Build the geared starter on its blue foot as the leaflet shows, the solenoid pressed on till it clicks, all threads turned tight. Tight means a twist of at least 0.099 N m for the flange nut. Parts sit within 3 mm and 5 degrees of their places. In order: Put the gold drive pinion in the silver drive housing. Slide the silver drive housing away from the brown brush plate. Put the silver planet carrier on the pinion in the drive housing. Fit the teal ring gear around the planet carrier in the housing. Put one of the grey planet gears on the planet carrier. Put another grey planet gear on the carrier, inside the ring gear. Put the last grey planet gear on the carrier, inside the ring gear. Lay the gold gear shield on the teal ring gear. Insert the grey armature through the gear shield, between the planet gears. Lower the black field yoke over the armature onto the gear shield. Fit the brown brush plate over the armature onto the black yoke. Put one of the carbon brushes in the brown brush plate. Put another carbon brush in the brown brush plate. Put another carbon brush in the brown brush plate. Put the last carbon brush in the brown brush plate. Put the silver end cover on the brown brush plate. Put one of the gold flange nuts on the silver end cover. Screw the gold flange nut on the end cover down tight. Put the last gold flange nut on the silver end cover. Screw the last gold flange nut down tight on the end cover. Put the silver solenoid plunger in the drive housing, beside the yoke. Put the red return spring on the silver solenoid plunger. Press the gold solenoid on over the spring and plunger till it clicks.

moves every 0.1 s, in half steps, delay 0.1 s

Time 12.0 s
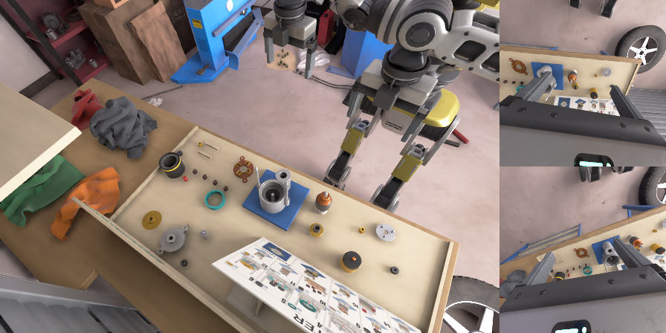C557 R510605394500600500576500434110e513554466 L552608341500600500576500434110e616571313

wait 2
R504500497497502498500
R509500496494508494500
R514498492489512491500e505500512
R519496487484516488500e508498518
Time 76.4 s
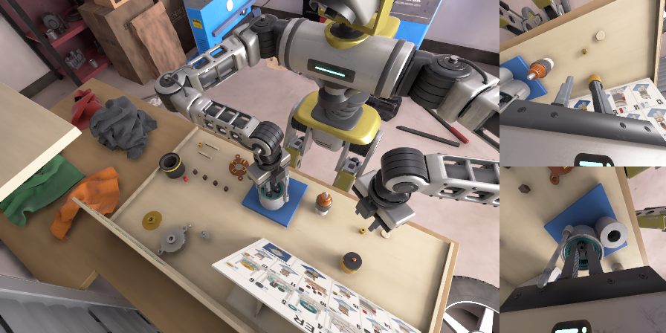C557 R493662338500600500577500563017e435605381 L548647303500600500541500409035e619597293

hold
R500500500500500500510
R500500500500500500505
R500496500
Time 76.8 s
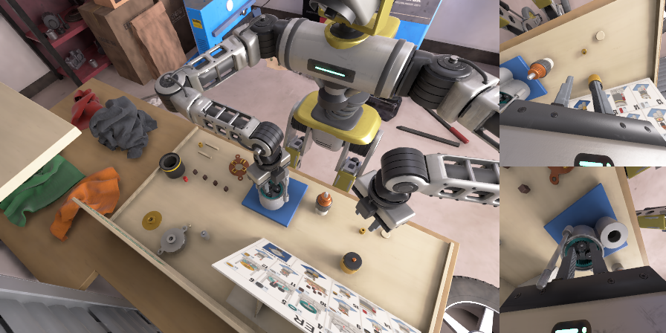C557 R493662338500600500577500563027e435605381 L548647303500600500541500409035e619597293

R498476499
R493454496500502500500
R470448481499506502500
R442454465500508500500
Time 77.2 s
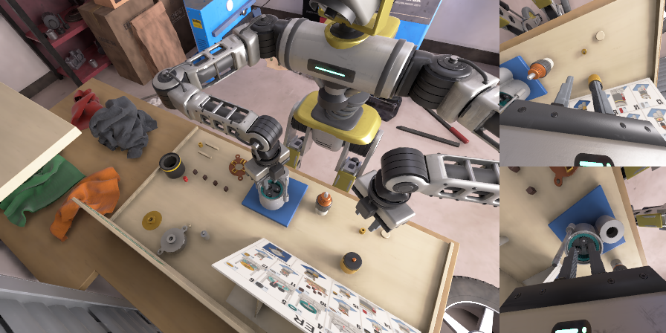C557 R491656337500600500578500563022e434602381 L548647303500600500541500409035e619597293

R421476458500508500500
R409500458500508500506e484494525
R405514461500508500500e485498523
R403520464500508500505
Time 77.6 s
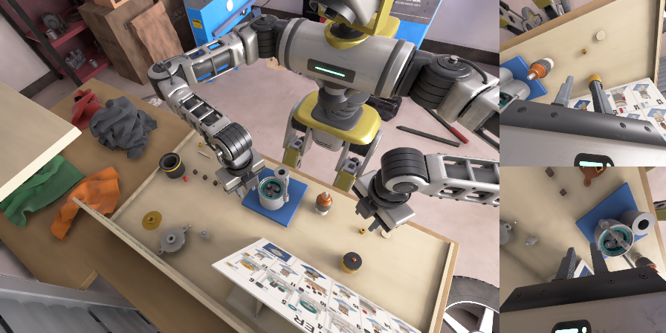C557 R473652328500600500582500557028e431599386 L548647303500600500541500409035e619597293

R399526471499508502500
R401528476499510502505
R400526483499510502500
R399526487500508500504
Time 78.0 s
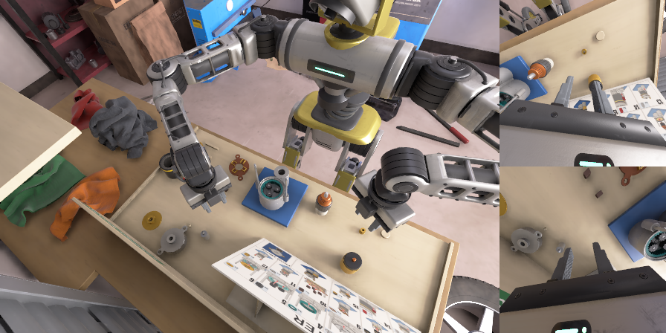C557 R449658322500600500586500551038e429602391 L548647303500600500541500409035e619597293

R398524493500508500500
R398522498499508502500
R397522504499508502500e496502511
R397520511499510502500
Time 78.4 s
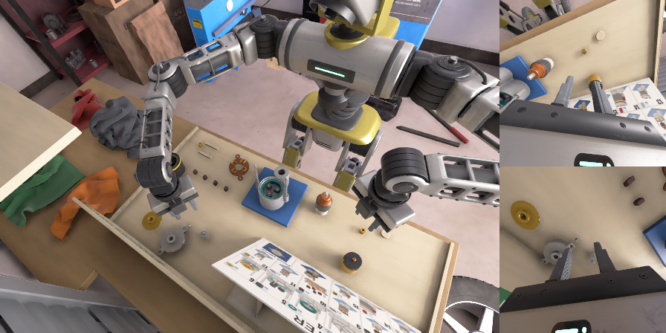C557 R426663321500600500589500546042e428604393 L548647303500600500541500409035e619597293

R397520516499510502500
R401522518500508500500
R407524514500508500500
R420526508499506502500
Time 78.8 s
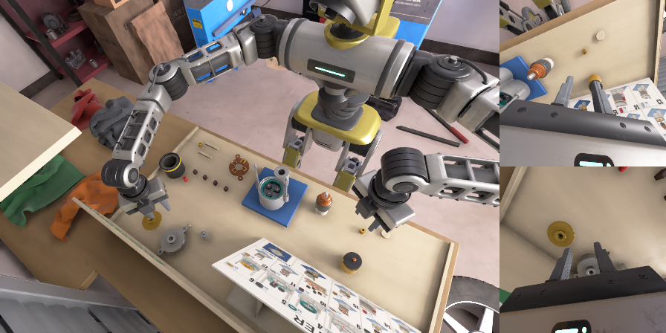C557 R404668325501600500592499540042e428606392 L548647303500600500541500409035e619597293

R442524502499504502500
R465522497
R484512496
hold
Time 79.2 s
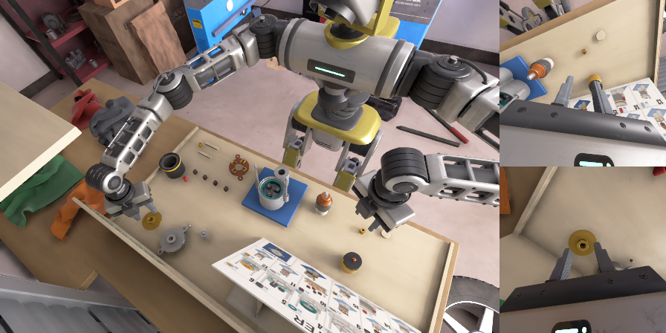C557 R396673325500600500593500538042e432608387 L548647303500600500541500409035e619597293

hold
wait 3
R498500499
R499500497
hold
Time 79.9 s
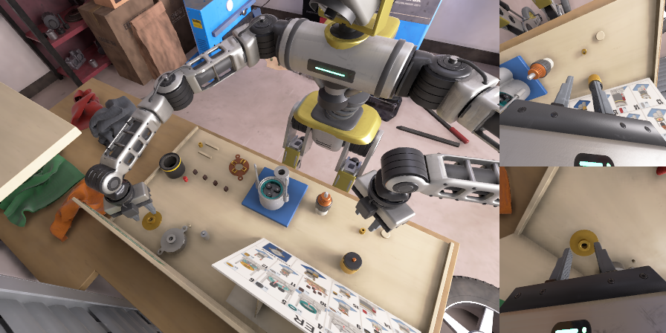C557 R395673324500600500593500538042e432608386 L548647303500600500541500409035e619597293

hold
hold
R501520498500502500500
R504538497
R504540497
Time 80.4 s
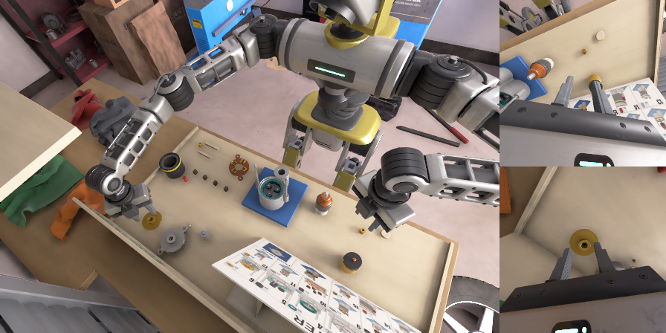C557 R395674324500600500593500537042e432609386 L548647303500600500541500409035e619597293

R501530498
R500518500
hold
R501500498
